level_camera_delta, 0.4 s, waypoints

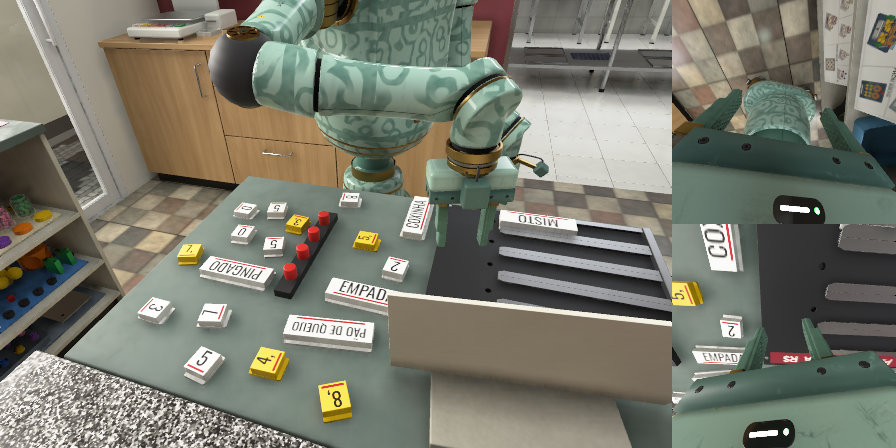R 167 382 483, 2 100 -1, 100 -2 -5, 50. L 352 579 832, 0 100 0, -71 0 -71, 110. Base. Camera 1312, -3 58 81, 100 6 0

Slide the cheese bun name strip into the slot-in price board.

R413501450501582500500 L500500500 B500500500
